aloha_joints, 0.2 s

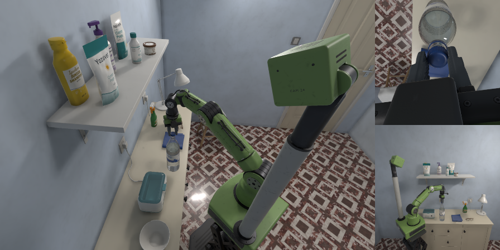R joints -8 55 -20 54 -44 66 -116, 543 52 332, 0 0 -100, 43 90 0, 31. Torso joints 373. Camera -103 532 1081, 56 -52 -65, -65 -76 4
[-0.145, 0.963, -0.354, 0.937, -0.775, 1.157, -2.031, 0.33, 0.373]

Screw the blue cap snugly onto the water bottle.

[-0.144, 0.965, -0.353, 0.934, -0.774, 1.158, -2.031, 0.00, 0.373]
